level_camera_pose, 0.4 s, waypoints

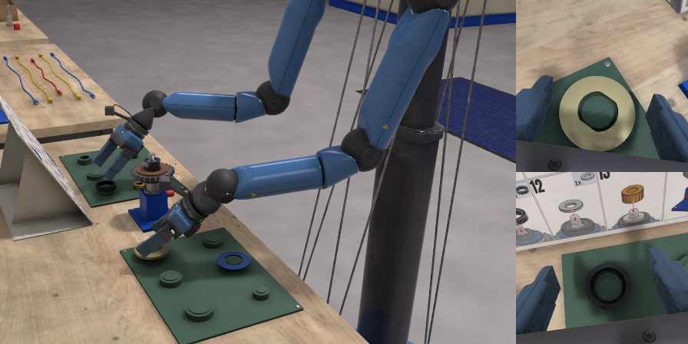R -395 706 1607, -61 72 -33, -47 0 88, 90. L -219 737 1283, -73 67 12, 17 0 99, 94. Base. Camera 782, 1 40 92, 100 -3 0
R401677652439572467453500588090 L445684571427567512517500599094 B500500500

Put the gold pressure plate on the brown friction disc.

R401676652 L445688571427568513517500599094 B501499500
